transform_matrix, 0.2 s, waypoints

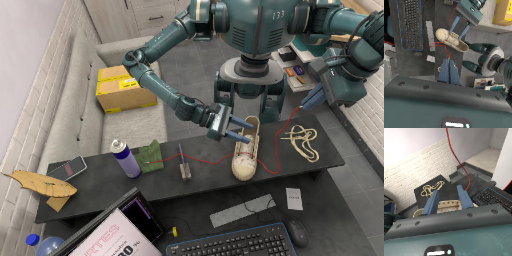R 486 -3 165, 8 94 -34, 99 -10 -4, 44. L 524 123 357, -12 -32 -94, -96 -20 19, 2. Base. Camera 951 -30 785, -59 -19 -79, -20 98 -9
right matrix: 0.067 0.994 0.083 0.486 0.335 -0.100 0.937 -0.003 0.940 -0.035 -0.340 0.165; gripper: 0.044
left matrix: 0.245 -0.962 -0.118 0.524 -0.926 -0.197 -0.323 0.123 0.288 0.188 -0.939 0.357; gripper: 0.002
base: 0.000 0.000 0.000

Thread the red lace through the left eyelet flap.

right matrix: 0.058 0.994 0.089 0.486 0.291 -0.102 0.951 -0.007 0.955 -0.029 -0.295 0.172
left matrix: 0.338 -0.914 -0.224 0.530 -0.893 -0.236 -0.383 0.133 0.298 0.330 -0.896 0.328; gripper: 0.000
